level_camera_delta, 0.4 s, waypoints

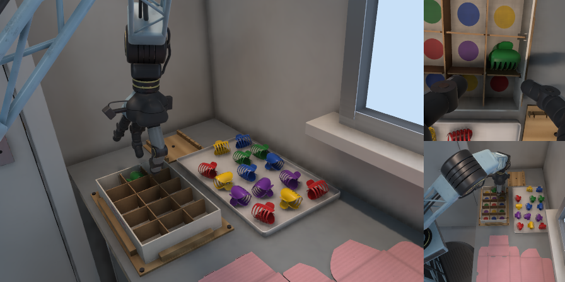R -196 438 791, -15 99 -2, -55 -7 83, 67, tips 0 -46 175, 30 122 160, 0 44 178, -30 124 158. Base. Camera 527, -4 46 89, 100 8 0

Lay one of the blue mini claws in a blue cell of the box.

R647500505501496490504t500497500i500502498m500502500r500501499 B500500500
